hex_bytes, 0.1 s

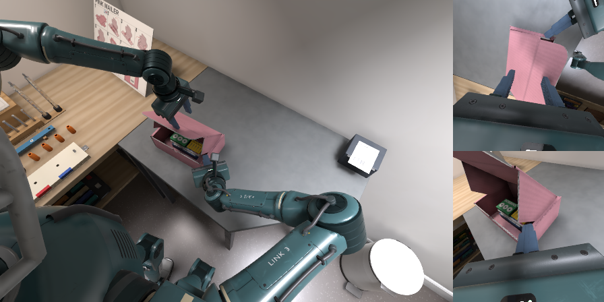R -73 680 362, -24 49 84, 96 0 28, 0. L -140 535 430, 8 99 12, -52 14 -84, 55. Base. Camera 1594, 0 87 50, 100 0 0

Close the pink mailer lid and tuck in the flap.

7BF80282A800800800FFF8008008008008008007FA800800800
